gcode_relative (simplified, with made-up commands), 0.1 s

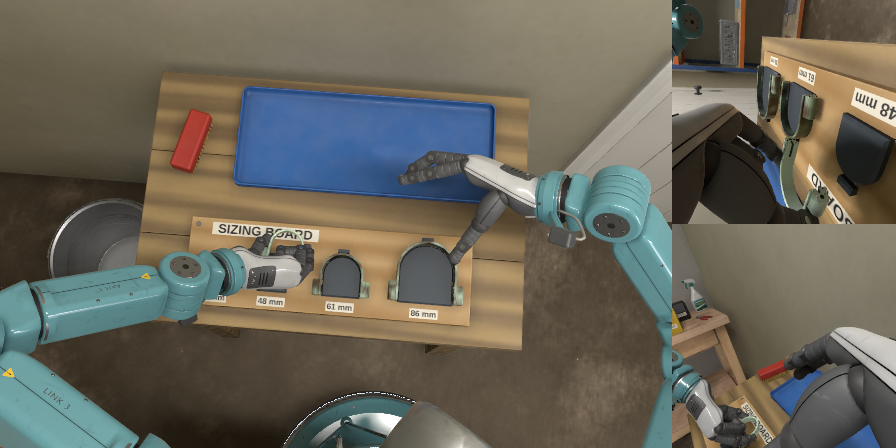R 449 -7 261, -46 68 -57, 81 58 5, 96, tips 15 -12 123, 21 106 124, 4 106 125. L 433 191 61, 63 -10 -77, 15 99 0, 31, tips 15 -14 124, 15 -75 125, 6 -45 63. Base. Camera 213 87 1221, 22 3 -98, 9 -100 -1

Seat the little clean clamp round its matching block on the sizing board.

T2 G91 G1 X-11.6 Y6.0 Z-2.6 A0.1 B0.2 C3.2 S16.0
